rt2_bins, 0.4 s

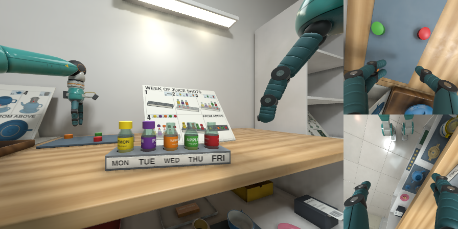R 371 14 130, 0 0 -100, 0 100 0, 126, tips 0 -75 146, 12 74 147, -12 74 147. L 210 721 92, 0 -1 -100, -17 -99 1, 61, tips 0 40 145, 12 -38 146, -12 -38 147. Base. Head 46 0. Camera 159 65 125, 70 72 0, 72 -70 0

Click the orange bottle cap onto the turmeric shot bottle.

0 128 128 128 128 128 128 0 128 128 128 128 128 128 128 128 128 113 180 118 127 127 136 131 128 128 128 128 128 128 128 128 128 128 128 128 128 128
